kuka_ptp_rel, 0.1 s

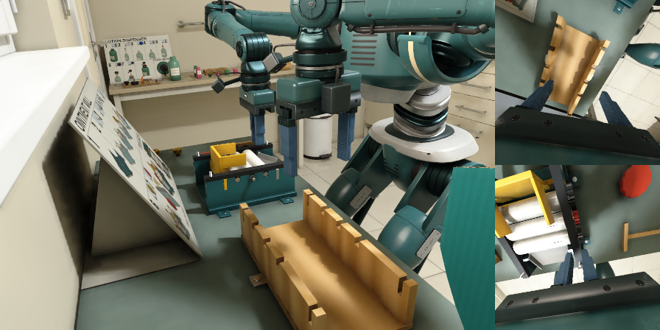R joints 99 22 -102 116 -86 78 -88, 346 -31 100, 0 0 -100, 2 -100 0, 17. L joints 123 72 -115 120 -79 91 -34, 373 322 179, 0 1 -100, -98 -19 0, 87. Torso joints 300. Base. Camera 614 769 384, -26 -88 -38, -95 31 -6

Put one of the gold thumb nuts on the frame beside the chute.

R: PTP_REL {A1 1.05, A2 2.05, A3 0.82, A4 -0.94, A5 1.59, A6 1.22, A7 -1.03}
